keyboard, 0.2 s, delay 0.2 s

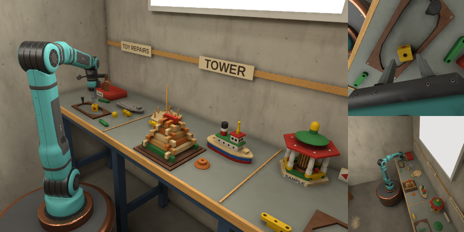R -484 558 1527, 0 100 0, -12 0 99, 50. Base. Camera 636, 1 40 92, 100 -4 0

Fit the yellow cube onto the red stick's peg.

> a1 f18 s1
